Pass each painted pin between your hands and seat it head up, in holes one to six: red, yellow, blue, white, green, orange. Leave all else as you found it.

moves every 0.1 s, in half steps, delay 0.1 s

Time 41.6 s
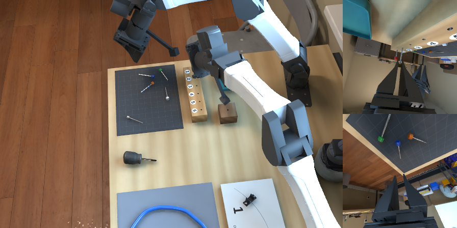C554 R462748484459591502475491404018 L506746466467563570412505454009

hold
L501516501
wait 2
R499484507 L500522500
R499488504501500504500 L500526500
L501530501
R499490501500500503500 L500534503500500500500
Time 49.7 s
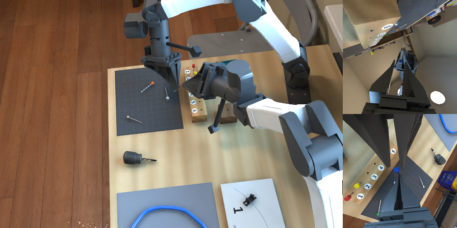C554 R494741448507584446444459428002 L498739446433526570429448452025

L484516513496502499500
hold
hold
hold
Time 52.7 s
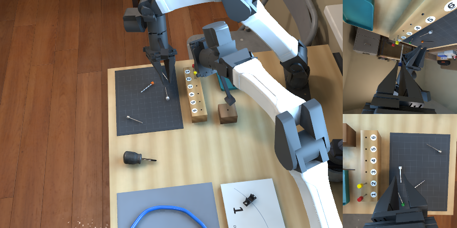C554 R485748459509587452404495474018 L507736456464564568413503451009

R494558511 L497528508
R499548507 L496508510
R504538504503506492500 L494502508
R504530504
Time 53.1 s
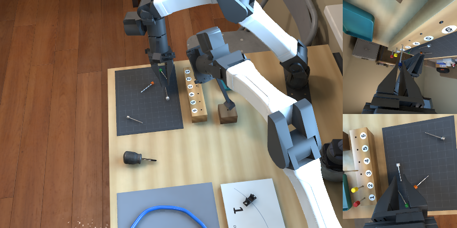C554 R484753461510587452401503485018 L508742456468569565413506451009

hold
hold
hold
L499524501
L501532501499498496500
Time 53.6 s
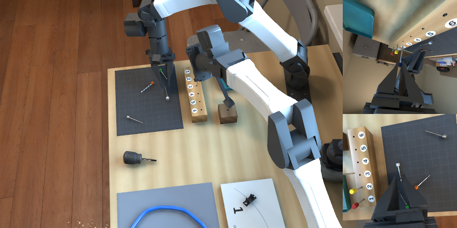C554 R484754461510587452401504485018 L507741457468568566413506451009

L500536503500498497500
L500538506503498497500
L499544507
L500542506
L497532508
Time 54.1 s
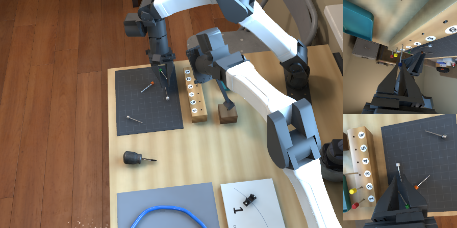C554 R484754461510587452401504485018 L507744457468568565413506450009

L499532507503498500500
L499534504
L500538503
L501538499
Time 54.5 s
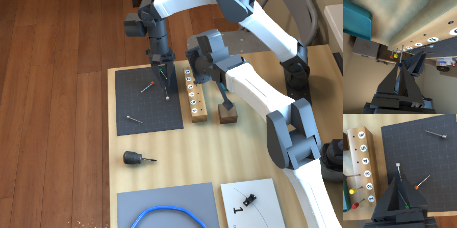C554 R484754461510587452401504485018 L507744458467566567413507450009

L500532497497500497500
L500530497
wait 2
R503528497 L501528499
R502534490501500496500 L501530501499500499500
R502546487 L500536503501500499500
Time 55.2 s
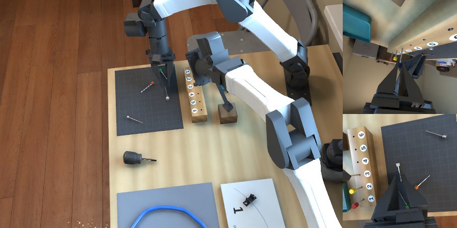C554 R484754461510587452401504485018 L507746458467566567413507450009

R503556489500500497500 L500544503
R504558490 L500550500
R504554490499500496500 L499550499
R504546490 L500542497499500499500
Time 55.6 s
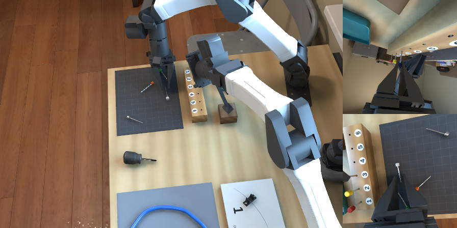C554 R485757460510587453401503485018 L507748458467566567413507450009

R504534490500500494500 L500536497
hold
hold
L501532493
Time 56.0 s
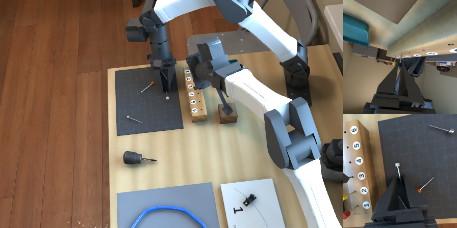C554 R485759460510587453401503485018 L507750459466565568413507451009

R504526490500500494482 L501532493496500496516
hold
hold
hold
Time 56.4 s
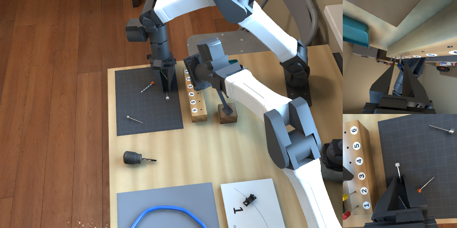C554 R485759460510587453401503485018 L507751458466566568413507451025

hold
hold
hold
hold
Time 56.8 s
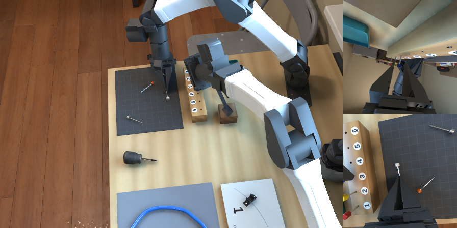C554 R485759460510587452401504485002 L507751458466566568413507451025

R503520492 L501520496497500497500
R494490491499502501500 L500488497500500500500
R487458490497504506500 L500452497503500500500
R487436484487508507500 L500426494504498499500
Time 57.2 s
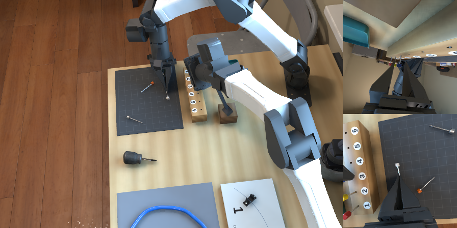C554 R485759460510587452401504485002 L507751458466566568413507451025

R489418474477514508500 L500408492509496497500
R485402464464520515500 L490396490521492496500
R481392457453526521500 L480392488537486495500
R482392450446528525500 L469398477550480491500
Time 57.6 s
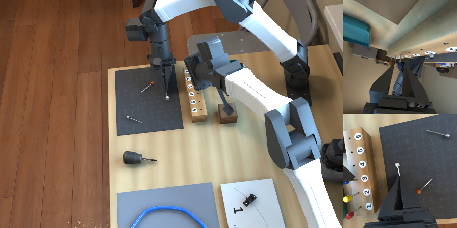C554 R484756458508585448401503488002 L507748457467567567414508450025

R482402450439528526500 L457416464558474488500
R475412455436528526500 L451434459564470485500
R472416457433526529500 L447444457568470484500
R471416456435524530500 L448442458569470485500
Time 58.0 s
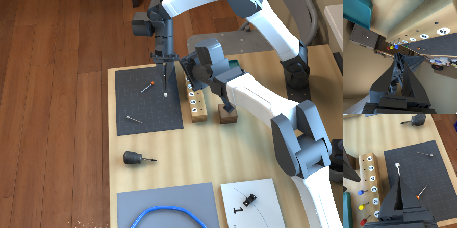C554 R484746452497573431400494499002 L503740452463557573420520444025

R475418455436520529500 L449430460572472485500
R481426460447514526500 L447420460574472487500
R486438469460510519500 L444414457575472488500
R490452479 L442416453574472489500
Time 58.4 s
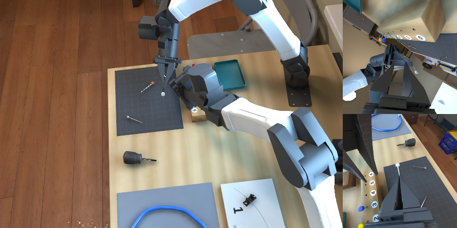C554 R483740447485553417401488510002 L497741443456545578431539439025

R496464484484502510500 L442428450571472489500
R500470489 L448460458561476488500
L454486470550480488500
L458484494
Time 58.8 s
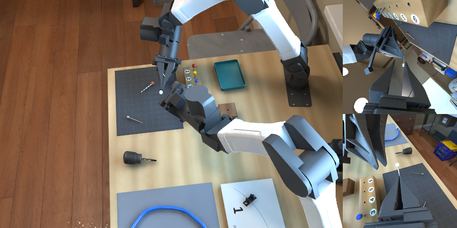C554 R481737445481545413402486514002 L489738435447528580443558442025

L463482514527492499500
R501476493 L473492521
R501476496 L483498520
hold
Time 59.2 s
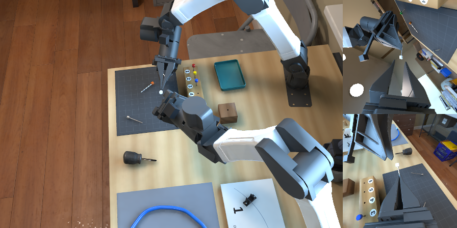C554 R481737445481545412402485514002 L484736434443519580448567447025

hold
hold
hold
R501478496 L490494515
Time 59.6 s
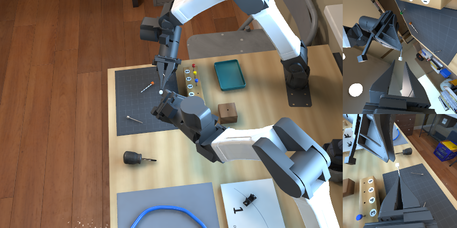C554 R481737445481545412402485514002 L484736435443519580448567447025

R500482497499500504500 L487498521506498500500
L480510528504496499500
R500484497 L476522532503494494500
L476526532
R499484496 L479524529500496494500
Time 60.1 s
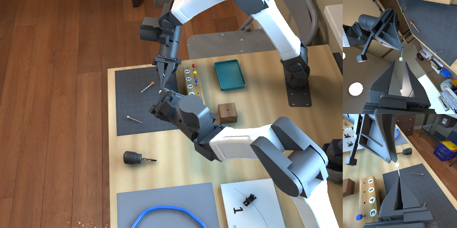C554 R481737445481545412402485514002 L482736437443518580448568448025

L484518524
L488512520
hold
hold
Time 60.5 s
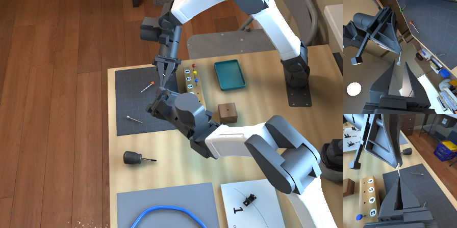C554 R481737445481545412402485514002 L480737440442517580449569448025

hold
L499518507497498494482
L499518507
hold
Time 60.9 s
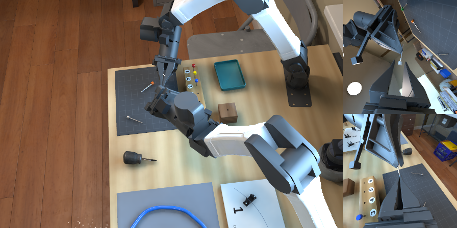C554 R481737445481545412402485514002 L479736440442517580449569448023

hold
R497484497497500503516
hold
hold
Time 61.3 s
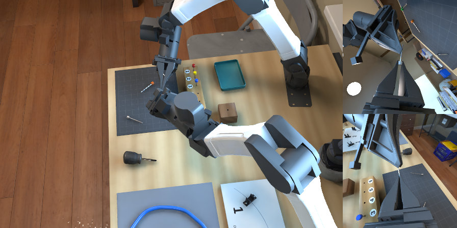C554 R481737445481545412402485514008 L479737440442517579449569448009

hold
R499482499499500504500 L500510508499500499500
R501474507501500504500 L501490510499502501500
R504464516506500506500 L507470513500506506500
R508460526514498506500 L518470513490510507500
R512458533524494507500 L532474513480516508500
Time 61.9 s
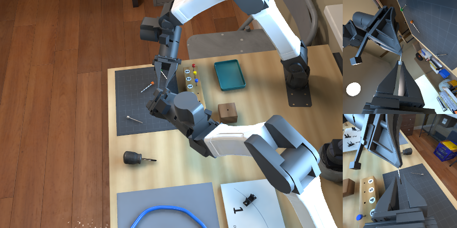C554 R482737445481545412402486514018 L480737440442518579450569448009

R510466541540490509500 L549476513467522510500
R508480545551486509500 L565474515457526511500
R510494541559482509500 L568466515452528514500
R511506534564480508500 L568464515448528515500
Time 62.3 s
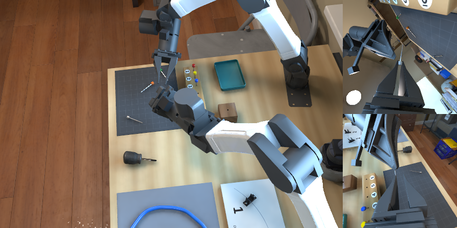C554 R482734449482552416402483510018 L483739440446526580446563443009

R511514534565480506500 L566468511448528515500
R510516535566480508500 L566480502443528514500
R507516538566480508500 L567500496440528511500
R505512537568480509500 L567518494436530509500
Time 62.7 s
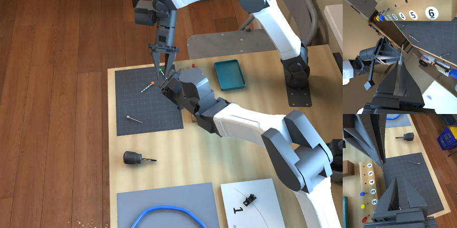C554 R482736453486570430402480499018 L491736444454539580436548440009

R504510538568480509500 L565524492435530508500
R501508541566480511500 L562532492435530508500
R494506545568482515500 L561542491433530506500
R487506549569482516500 L561558485432530505500
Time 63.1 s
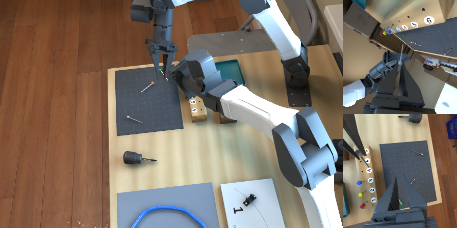C554 R482740457490585448403480487018 L499733446461553575426531440009

R484508549569482516500 L562564481431528504500
R481508549569482516500 L557558481433528504500
R484514549568482515500 L545548489446524505500
R488516548564484513500 L531540500
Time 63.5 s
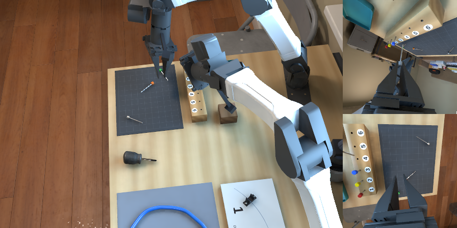C554 R482744461491595471405483475018 L506736447467568566418515444009

R490512541556486512500 L516538504473512504500
R491506534545488512500 L503540509483506503500
R496500521 L496538507
R500496511520494506500 L494532506
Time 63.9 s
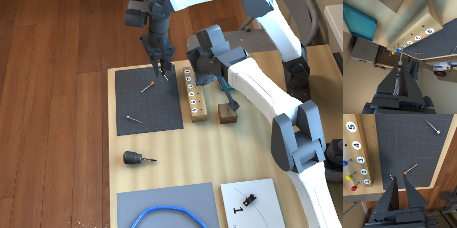C554 R481747465489599493407488466018 L510738449470574560414506449009

R501490504
R501486501506496506500
hold
L497508503
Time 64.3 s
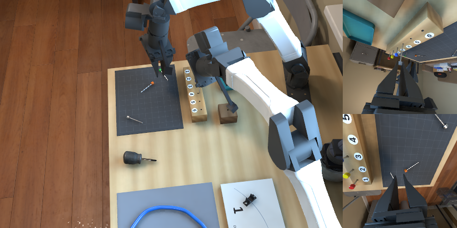C554 R481749467490599500407490464018 L509741450471576558414505449009

hold
hold
L496516501
L496522501499502501500
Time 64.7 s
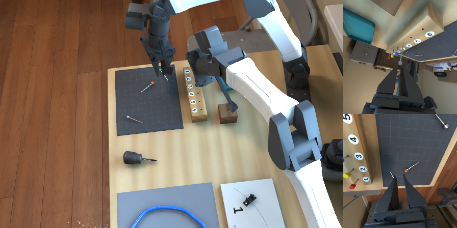C554 R481749467490599500407490463018 L509741450470576558414505449009

L493524501500502503500
L491526506
L491530506501502504500
L494528506
L494526508
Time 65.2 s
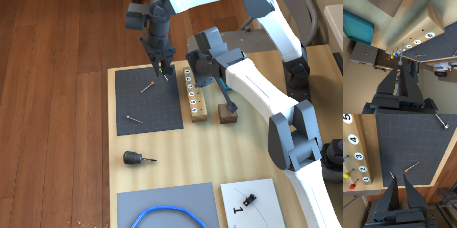C554 R481749467490599500407490463018 L509742450470575559414505449009

L496524507
L496526504
L497528500
L497530497
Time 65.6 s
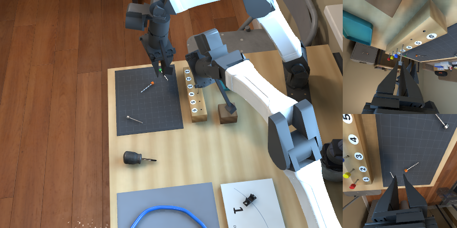C554 R481749467490599500407490463018 L508743451470574560414505450009

L499532496
L501532493496500499500
hold
hold
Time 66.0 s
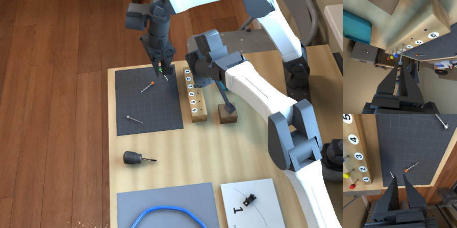C554 R481749467490599500407490463018 L508743452469573561414505450009

hold
L503516494494500497500
L500504497496500499500
L503502497497498497500
L504504493497496494500
L507518487493496493500
L512532480490496490500
L507532485492500494500
L502530490493502499500
L501532493494504500500
L500536494
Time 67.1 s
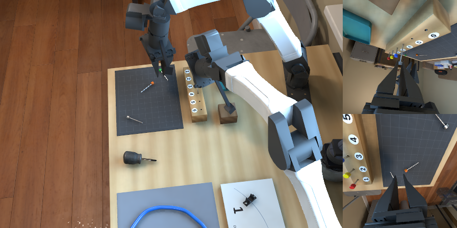C554 R481749467490599500407490463018 L507743452468573561414505449009

L501538496496500499500
L503536497497498497500
L504532496
L503532494
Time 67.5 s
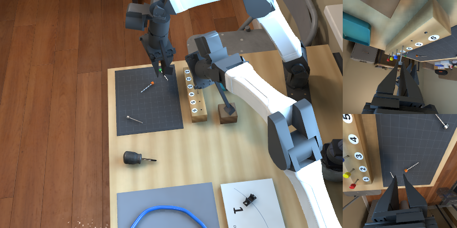C554 R481749467490599500407490463018 L507745452468573561414505450009

L503532494496498496500
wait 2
R499488499501498504500 L500506500507498501500
R499490499 L499486507517498509500
R499492499500498503500 L497484511524500513500
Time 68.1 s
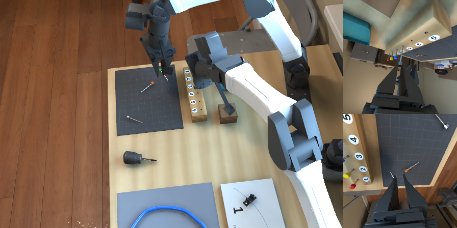C554 R481749467490599500407490463018 L507745452468572562414505450009

L496490513530500516500
L496502507
L497514503518500510500
L499514499511500506500
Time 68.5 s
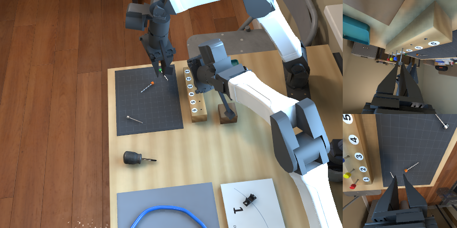C554 R481749467490599500407490463018 L508747452465566567414505450009

L499504499507500504516
L500494497
hold
L500488500
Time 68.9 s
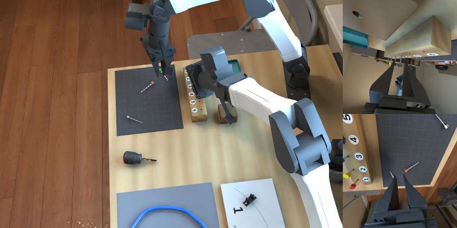C554 R481749467490599500407490463018 L508750451465564568414505450025

L499480501
R497488503507498504500 L500464503
R497484511515496507500 L499448501
R497484523528492512500 L499430496504500501500
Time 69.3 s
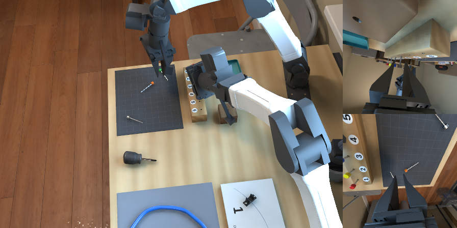C554 R481749467490599500407490463018 L508751451465564568414505450025

R497484531541490513500 L499412487504500496500
R498484535551486517500 L499392473507498490500
R500486540558484519500 L500378458510498482500
R500490542562484520500 L501384429513494468500
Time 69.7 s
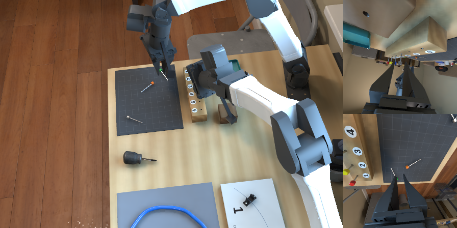C554 R482749469487598512409493460018 L508747449466566567414506450025

R500494542562484520500 L501400404512492455500
R498498544559486520500 L501422390510490442500
R495502541554486520500 L508446383509490435500
R493508532544488519500 L512458390509492432500
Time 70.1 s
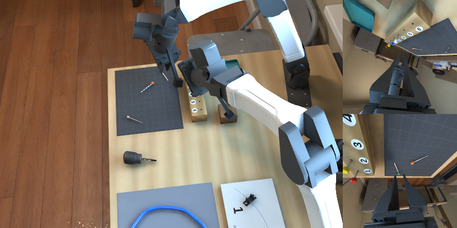C554 R484751473481592533412499452018 L505733440472565570417521448025

R490510524 L514456405512494435500
R490508515521494513500 L515456424512496444500
R491504508513496510500 L513454439513496453500
R490496504507496507500 L512454461512498469500
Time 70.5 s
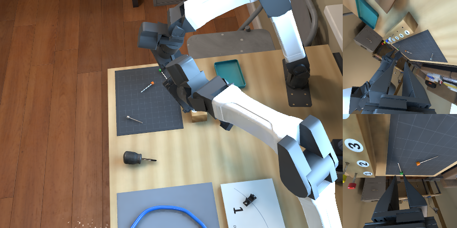C554 R485754476477587544414503449018 L502730427484568571428541444025

R493492501 L510456479510498485500
hold
hold
hold
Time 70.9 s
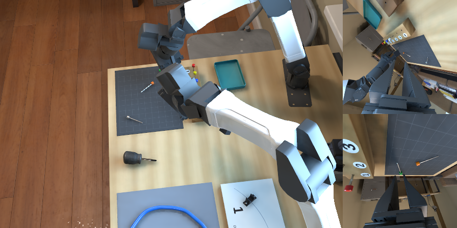C554 R484755476476586545414503449018 L502729423490568572433549444025

hold
R501512504503498500500 L508474500
R501534510501500496500 L508482500503502500500
R500550508500498497500 L508486500
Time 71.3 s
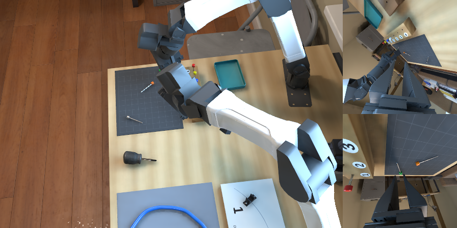C554 R484755476476586545414502449018 L502729423489568572433549444025

R499562507499498496500 L507488501
R497566506 L507490501
R500564506
R501550504497498494500 L507490501
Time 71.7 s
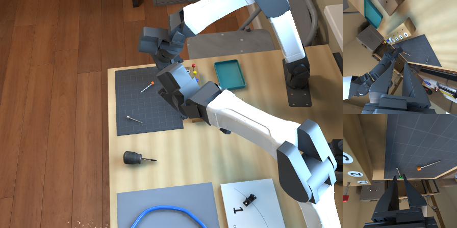C554 R484760477476586545414503449018 L502729423490568572433549444025

R503534503
R503526503
hold
R503526503499500496482
hold
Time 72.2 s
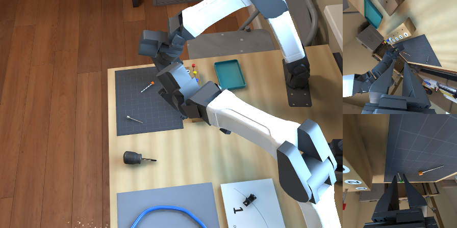C554 R484761477477586545415504448018 L503729423490568572433549444025

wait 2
R506520503499500496500 L506492500501500499500
R501492499499498499500 L501498499500500494500
R497462494500496503500 L496504499502498490500
R500448492504488507500 L496502499502496484500
R503436486508478511500 L497500500502496479500
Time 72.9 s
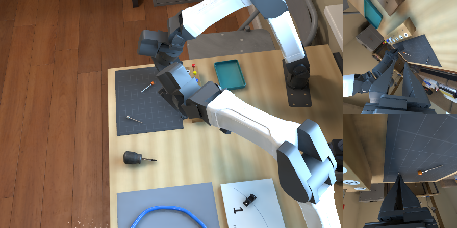C554 R484761477476586545415503448002 L502729423490568572433549444025

R506428475513464519500 L496496501503494475500
R509430460515452524500 L493496501505494473500
R516442448517442526500 L496496499505494473500
R513452442518438527500 L499498499505494473500
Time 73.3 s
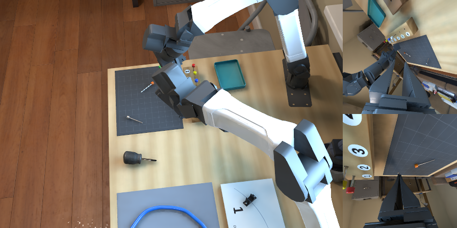C554 R485754474466583544421500438002 L501728423493568573438554444025

R510456442518436527500 L499498499505496473500
R506452441518436530500 L499496501505496473500
R503450438517434531500 L497496503506496472500
R503450432515434533500 L496496501505494470500
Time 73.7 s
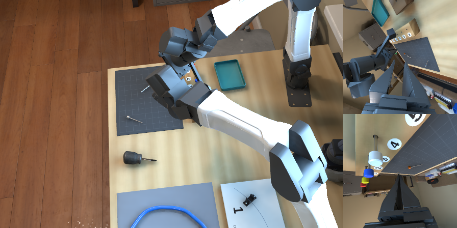C554 R490751466449577538440499420002 L501727423497567574444560443025

R505452431515434533500 L496498501505494470500
R505454428515432530500 L494500500505494470500
R509456427515432530500 L496500501505494470500
R511456428517432528500 L496500501503494472500
